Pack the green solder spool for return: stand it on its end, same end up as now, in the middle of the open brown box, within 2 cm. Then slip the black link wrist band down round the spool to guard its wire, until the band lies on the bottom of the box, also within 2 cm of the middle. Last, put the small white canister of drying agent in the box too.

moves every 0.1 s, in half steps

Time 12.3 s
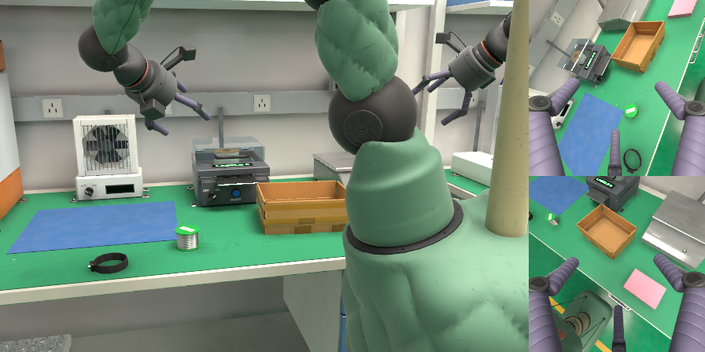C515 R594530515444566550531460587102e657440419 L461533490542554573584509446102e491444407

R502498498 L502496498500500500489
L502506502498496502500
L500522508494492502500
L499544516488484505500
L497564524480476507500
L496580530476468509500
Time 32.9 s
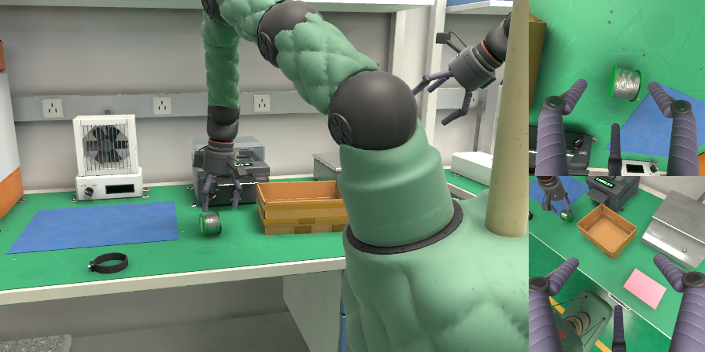C515 R594530515444566550530460587102e658440418 L470597534489599501456497410088e487477470

L485488491507546484500
L485494491507546482500
L485498491507548482500
L483500491507548482500
L483500491509548483500
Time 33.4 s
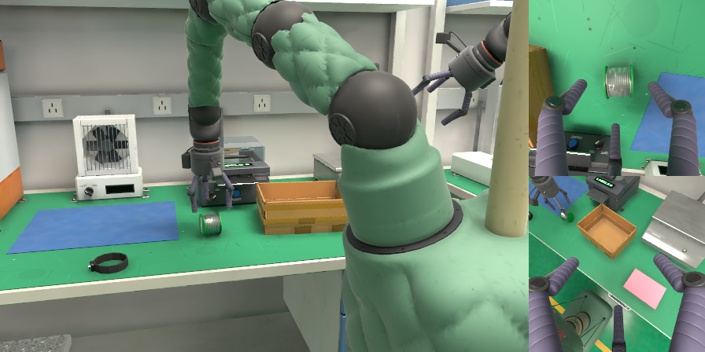C515 R594530515444566550530460587102e658440418 L467596532503600507430507429088e482477465

L483502491509546483500
L485502491509546483500
L485502491507546484500
L487502491507542484500
L488500493505534488500
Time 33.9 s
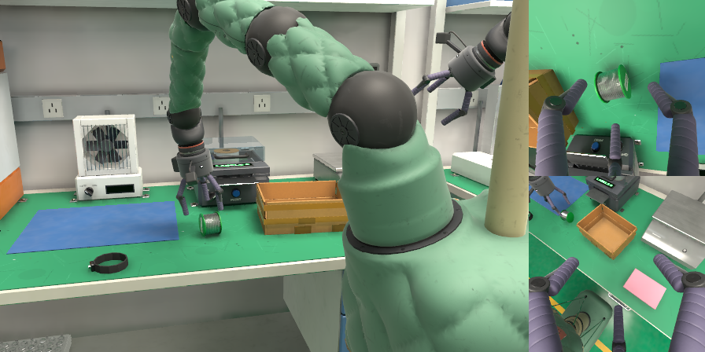C515 R594530515444566550530460587102e658440418 L464597531517598509413519454088e477480463

L492500492504524492500
L496498494502514496500
L500498498502508498500
L502496498
hold
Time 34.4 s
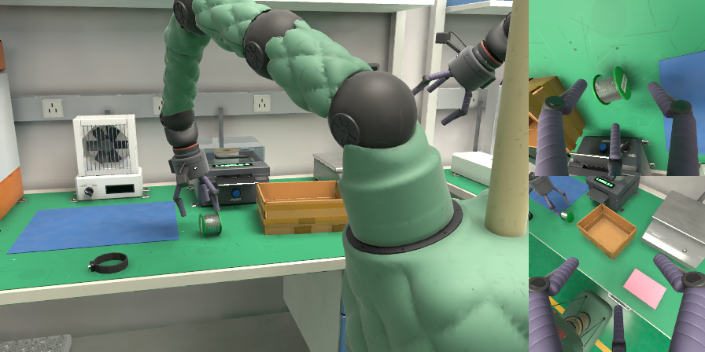C515 R594530515444566550530460587102e658440418 L463598530521597509410522463088e475482463

hold
hold
L500512498500498500500
L500530496500496500500
L500550496
L500558494500496500500
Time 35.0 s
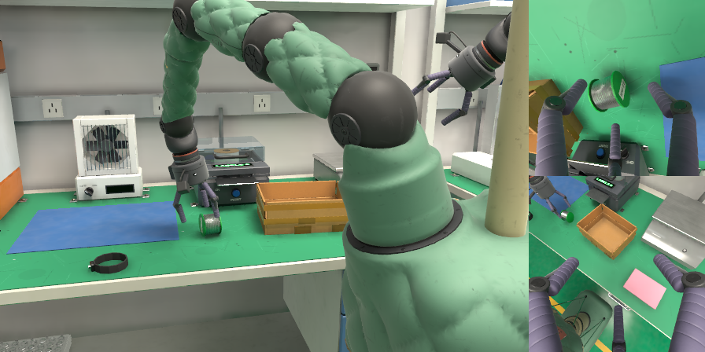C515 R594530515444566550530460587102e658440418 L462603530521597509411522461088e475484464

L502554494
L502542496
L502524498
hold
hold
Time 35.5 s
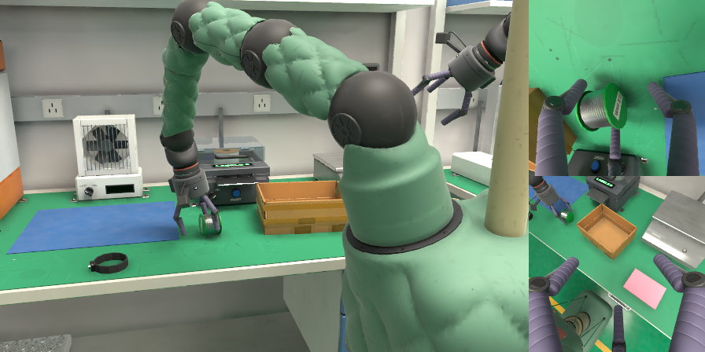C515 R594530515444566550530460587102e658440418 L462610530521597509411522460088e473490465

hold
hold
L502498498500500500462
hold
hold
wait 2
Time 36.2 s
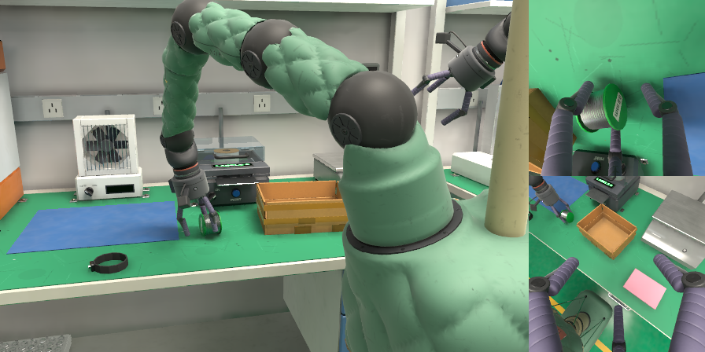C515 R594530515444566550530460587102e658440418 L462610530521597509411522460063e473490465

hold
hold
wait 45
L502490498498500502500
L502478498498504506500
L500468498495508514500
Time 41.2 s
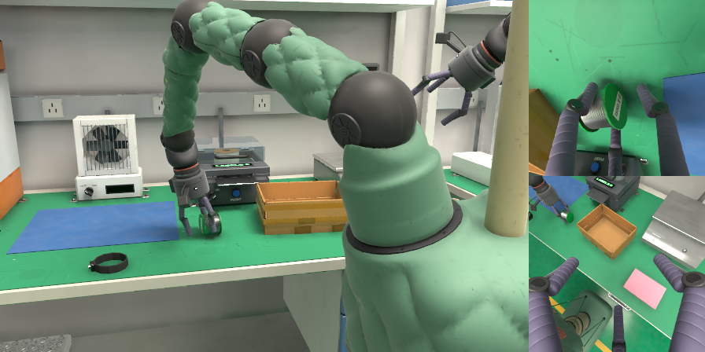C515 R594530515444566550530460587102e658440418 L462610529520598508411521460061e474490465

L498464498493514522500
L496466498492518530500
L498472496492522534500
L498474498494522536500
L496472498496524536500
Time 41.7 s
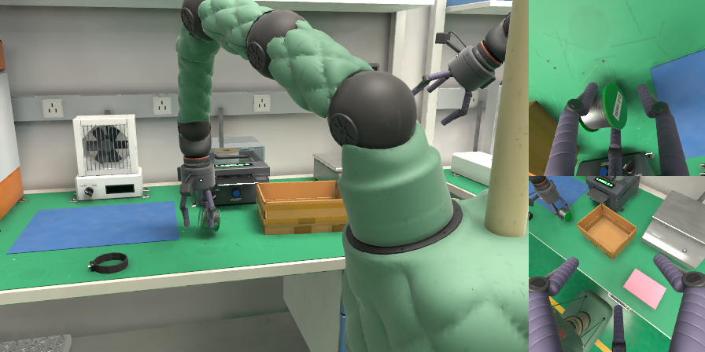C515 R594530515444566550530460587102e658440418 L461605529501600502404501471061e479484467

L498474498496522536500
L496474498498522536500
L496474498498522536500
L498476498500522536500
L498476496500522538500
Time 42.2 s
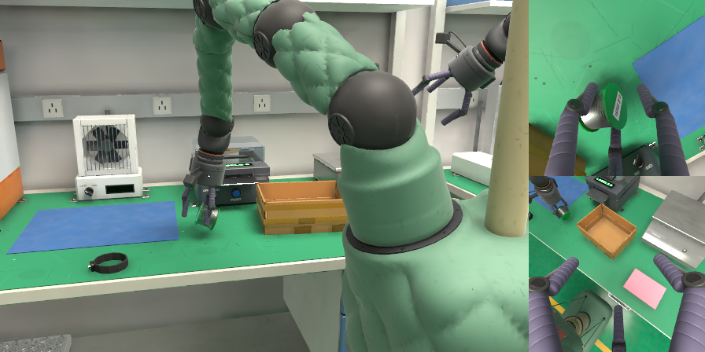C515 R594530515444566550530460587102e658440418 L460602529476597502404477486061e484479468

L498476496502522538500
L496476494502522538500
L498478494502520538500
L498484492502520538500
L497490490504520538500
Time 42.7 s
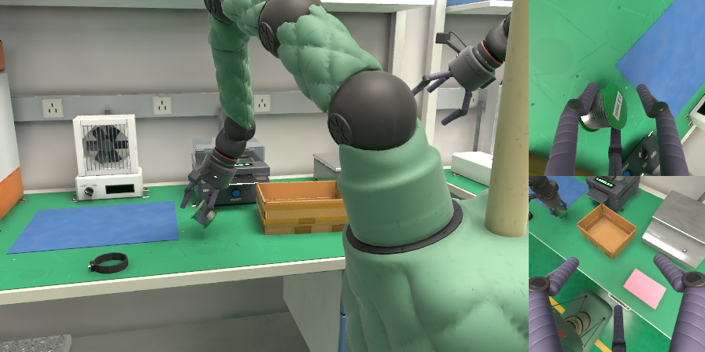C515 R594530515444566550530460587102e658440418 L459599528452587508412452499061e488477468

L497494490504520538500
L498498492504520538500e509518518
L498500496506518540500e507524524
L498502496506518540500
L500504498506518540500
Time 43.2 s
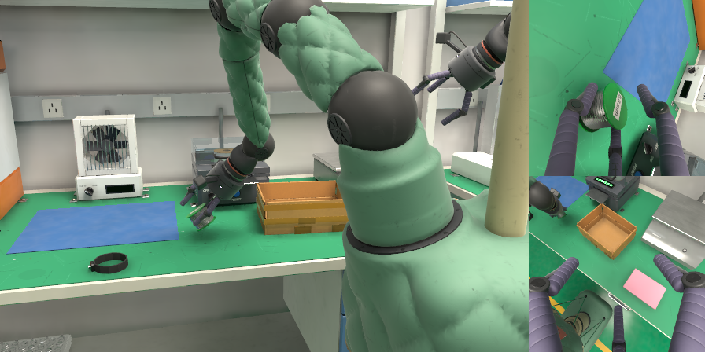C515 R594530515444566550530460587102e658440418 L458599527433572518428431508061e490480472

L500502500506518540500
L502504498506518540500
L500502500506516540500
L500502498506516540500
L500502500508514540500
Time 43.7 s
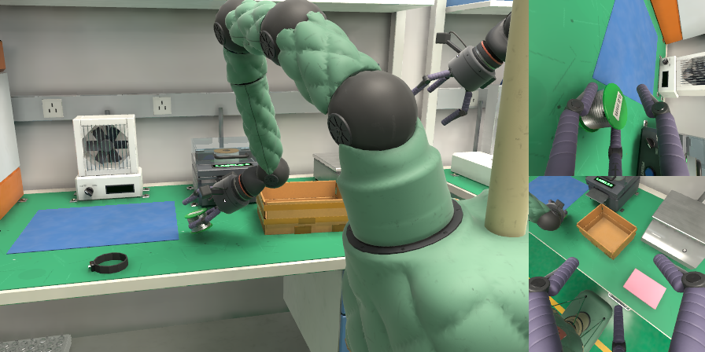C515 R594530515444566550531460587102e658440418 L458601527419550530451414512061e491491476

L500502498508514540500
L500502500508514540500
L502506500506512536500
L502516498505510528500
L502516498503506520500
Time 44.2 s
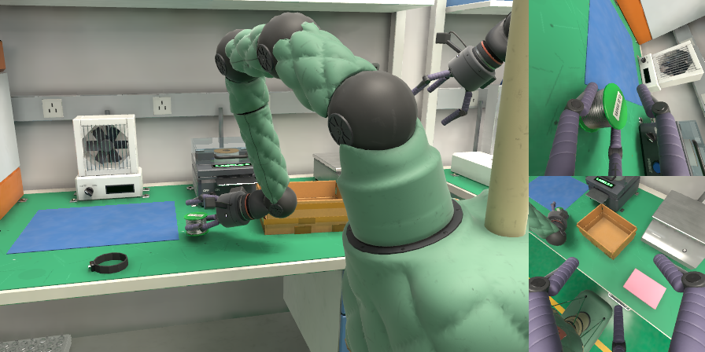C515 R594530515444566550530460587102e658440418 L458603527412527539475404510061e491505480

L502510498
hold
hold
L502496498
hold
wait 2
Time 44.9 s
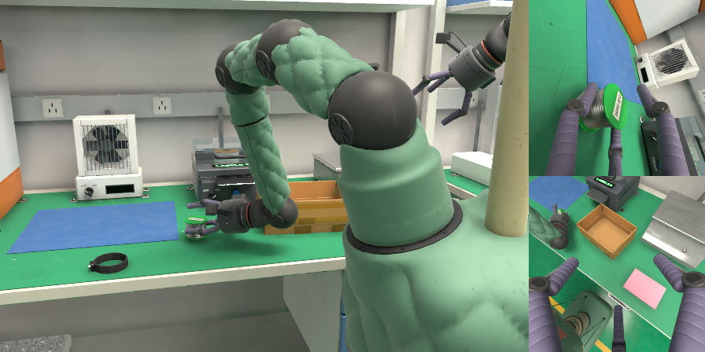C515 R594530515444566550530460587102e658440418 L458605527411523540480403510061e491509480

hold
L502496498
L502500498
L500504498
L500506498
L500506498
L502506498
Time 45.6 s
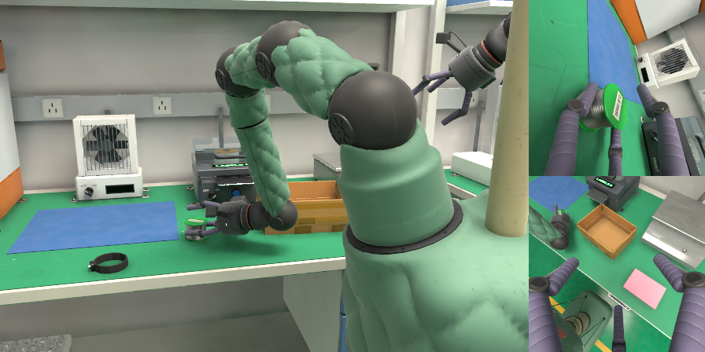C515 R594530515444566550530460587102e658440418 L458606527411522541480402509061e491510481

hold
L500498498500500500500
L502498498
hold
hold
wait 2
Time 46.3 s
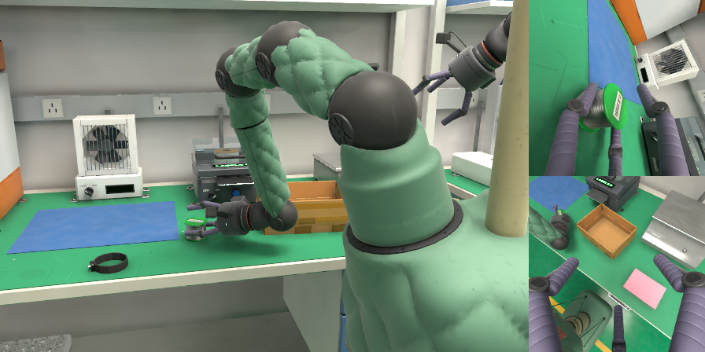C515 R594530515444566550531460587102e658440419 L458606527411522541480402509061e491511481

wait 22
L502496498498500500530
hold
hold
hold
hold
hold
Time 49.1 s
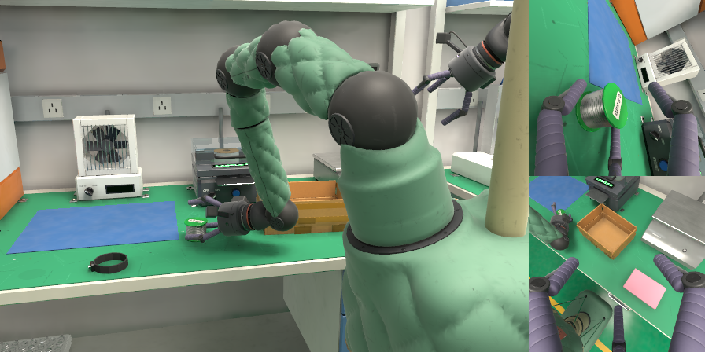C515 R595530515444566550531460587102e658440418 L458606527411522540480403510091e491511481

hold
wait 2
L500498498496502496500
L500496498488502493500
L500496498479504485500
L502494498471506480500
